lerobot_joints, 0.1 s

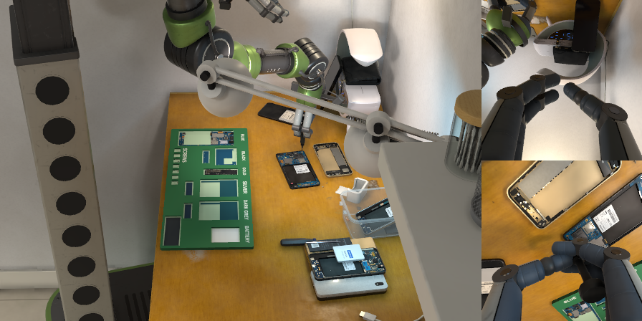R joints -28 8 65 21 -44 144, 457 5 47, -9 -8 -99, -60 -79 12, 0, tips 0 4 125, 12 -2 128, -12 3 128. L joints -18 -31 128 -46 -57 -60, 438 165 302, 71 -29 -64, 35 94 -4, 4, tips 0 11 146, 12 -10 147, -12 -10 147. Torso joints 792. Base. Camera -116 -1398 1054, 23 78 -58, 96 -28 0
{"right_j1.pos": -27.9, "right_j2.pos": 7.6, "right_j3.pos": 64.7, "right_j4.pos": 20.9, "right_j5.pos": -44.1, "right_j6.pos": 143.9, "right_grip.pos": 0, "right_thumb_x.pos": 0.0, "right_thumb_y.pos": 4.2, "right_thumb_z.pos": 124.9, "right_index_x.pos": 11.5, "right_index_y.pos": -1.9, "right_index_z.pos": 128.3, "right_middle_x.pos": -11.5, "right_middle_y.pos": 3.0, "right_middle_z.pos": 127.8, "left_j1.pos": -18.2, "left_j2.pos": -31.2, "left_j3.pos": 128.2, "left_j4.pos": -45.8, "left_j5.pos": -56.7, "left_j6.pos": -60.5, "left_grip.pos": 3, "left_thumb_x.pos": 0.0, "left_thumb_y.pos": 10.9, "left_thumb_z.pos": 145.7, "left_index_x.pos": 11.5, "left_index_y.pos": -10.3, "left_index_z.pos": 146.7, "left_middle_x.pos": -11.5, "left_middle_y.pos": -10.3, "left_middle_z.pos": 146.5, "t1.pos": 791.7, "forward.pos": 0.0, "left.pos": 0.0, "turn_left.pos": 0.0}

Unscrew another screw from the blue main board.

{"right_j1.pos": -26.4, "right_j2.pos": 10.1, "right_j3.pos": 61.3, "right_j4.pos": 34.5, "right_j5.pos": -58.7, "right_j6.pos": 106.4, "right_grip.pos": 0, "right_thumb_x.pos": 0.0, "right_thumb_y.pos": 17.9, "right_thumb_z.pos": 112.1, "right_index_x.pos": 11.5, "right_index_y.pos": -15.9, "right_index_z.pos": 118.5, "right_middle_x.pos": -11.5, "right_middle_y.pos": -8.5, "right_middle_z.pos": 120.2, "left_j1.pos": -18.2, "left_j2.pos": -31.2, "left_j3.pos": 128.2, "left_j4.pos": -45.8, "left_j5.pos": -56.7, "left_j6.pos": -60.5, "left_grip.pos": 4, "left_thumb_x.pos": 0.0, "left_thumb_y.pos": 11.7, "left_thumb_z.pos": 146.2, "left_index_x.pos": 11.5, "left_index_y.pos": -10.8, "left_index_z.pos": 146.6, "left_middle_x.pos": -11.5, "left_middle_y.pos": -10.4, "left_middle_z.pos": 146.5, "t1.pos": 791.6, "forward.pos": -0.1, "left.pos": 0.0, "turn_left.pos": 0.0}
